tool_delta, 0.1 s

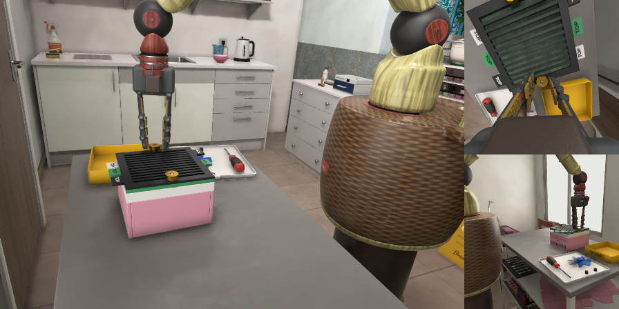R -170 284 764, 0 100 -1, -99 0 -13, 34. Camera 434, 3 37 93, 100 -7 0

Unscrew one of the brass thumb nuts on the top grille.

R500501500500500556500
